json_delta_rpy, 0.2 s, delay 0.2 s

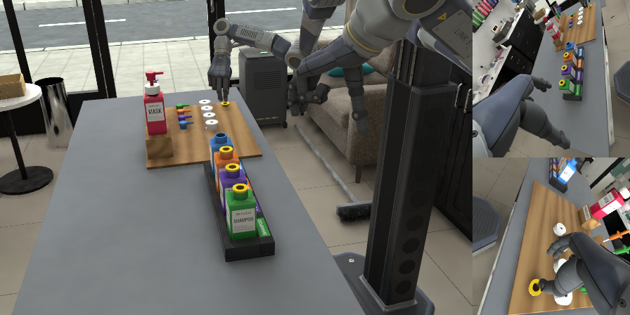R 332 -476 67, 0 1 -100, 42 91 1, 50, tips 15 15 124, 24 79 126, 6 80 125, -10 40 66, -21 39 59. L 381 446 351, 0 0 -100, -48 87 0, 96, tips 15 12 123, 23 -106 124, 6 -106 125, -10 -40 66, -21 -39 60. Base. Camera 683 1043 627, -22 -86 -46, -96 26 -3

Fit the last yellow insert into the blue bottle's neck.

{"right": {"position": {"x": -1.3, "y": -9.1, "z": -5.5}}}
